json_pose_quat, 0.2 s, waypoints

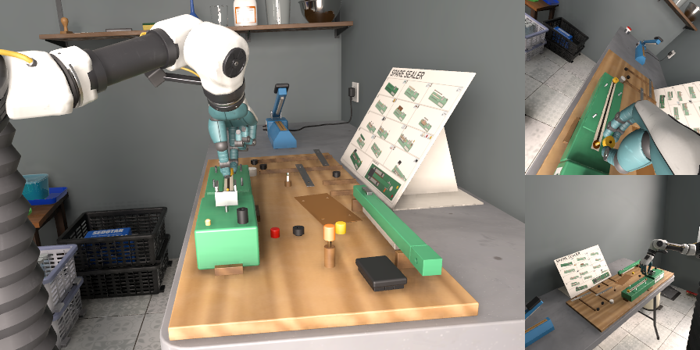R 435 -342 124, -1 -1 -100, 68 74 -1, 11, tips 15 32 124, 24 58 126, 6 59 125, -11 43 56, -22 42 51. Base. Camera 29 -969 315, 59 76 -27, 78 -62 -5
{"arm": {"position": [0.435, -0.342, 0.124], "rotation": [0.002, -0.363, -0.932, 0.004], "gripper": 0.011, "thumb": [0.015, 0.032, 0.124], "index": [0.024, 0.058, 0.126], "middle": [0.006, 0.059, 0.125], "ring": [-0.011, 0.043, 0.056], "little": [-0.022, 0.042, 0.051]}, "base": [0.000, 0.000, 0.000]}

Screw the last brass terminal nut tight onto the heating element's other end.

{"arm": {"position": [0.436, -0.338, 0.106], "rotation": [0.002, -0.307, -0.952, 0.000], "gripper": 0.000, "thumb": [0.016, 0.042, 0.121], "index": [0.023, 0.052, 0.124], "middle": [0.006, 0.055, 0.124], "little": [-0.021, 0.040, 0.052]}}
